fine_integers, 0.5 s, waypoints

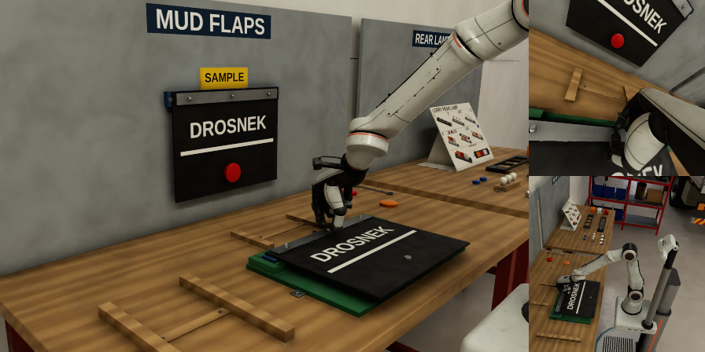R 623 -46 44, 1 0 -100, 89 -46 1, 0, tips 24 50 155, 26 80 157, 9 61 105, -14 57 93, -30 55 85. Base. Camera -71 893 460, 68 -70 -23, -71 -70 1
62256,-4637,4448,26746,16359,192,13,2434,4950,15456,2579,8046,15699,897,6141,10493,-1403,5725,9339,-3016,5527,8469,0,0,0

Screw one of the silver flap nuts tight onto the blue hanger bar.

62200,-4585,4358,28706,12621,211,0,2426,5311,15256,2620,7619,15553,898,6150,10212,-1402,5728,9047,-3013,5579,8225,5,37,0
